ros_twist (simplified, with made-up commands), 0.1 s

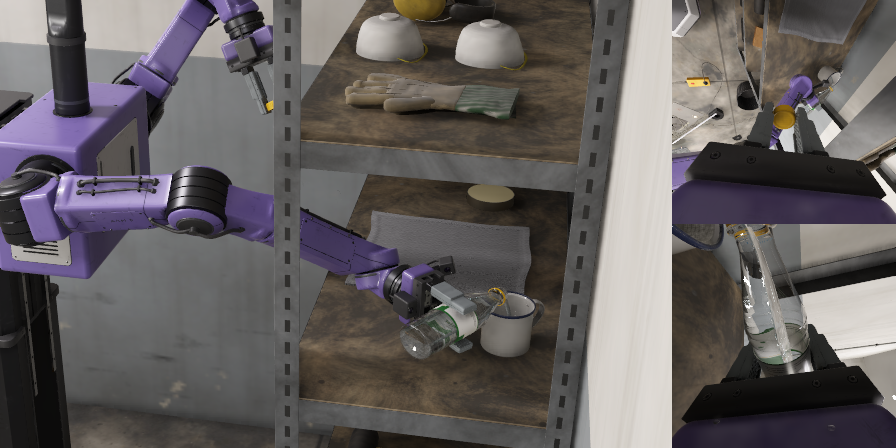R 770 -255 105, 74 -67 -5, 3 -4 100, 59. L 415 3 349, 43 -27 -86, 90 3 44, 30. Camera 829 -1755 979, -15 89 -43, 98 18 2

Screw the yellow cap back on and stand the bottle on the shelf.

right_twist: {linear: {x: 0.000, y: -0.004, z: 0.004}, angular: {x: -0.01, y: 0.04, z: 0.00}}
right_gripper: {position: 0.054}
left_twist: {linear: {x: 0.000, y: 0.000, z: 0.000}, angular: {x: 0.00, y: 0.00, z: 0.00}}
left_gripper: {position: 0.023}
